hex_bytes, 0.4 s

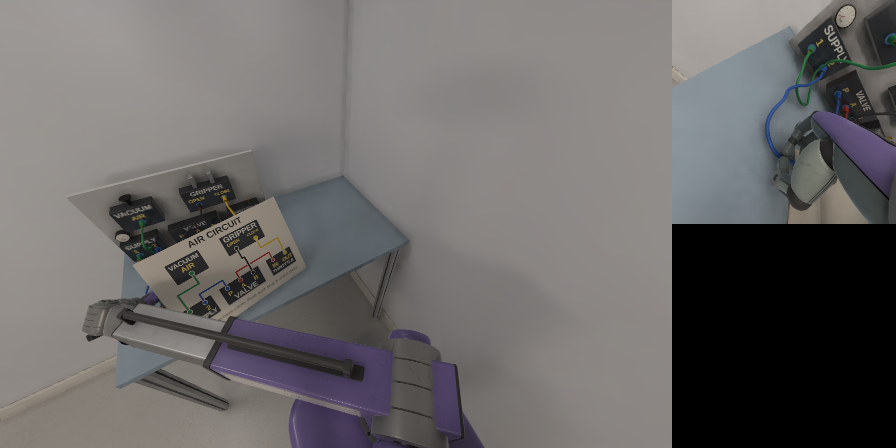R -558 768 333, 27 96 3, -38 8 92, 0, tips 18 38 103, 20 56 103, 7 34 76, -8 29 68, -18 31 61. Base. Camera 775, 0 72 70, 100 0 0

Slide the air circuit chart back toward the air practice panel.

7F87F8800800800800F0A7FF7D78057F882C80C7F980C83A8038118317FC804833800800800
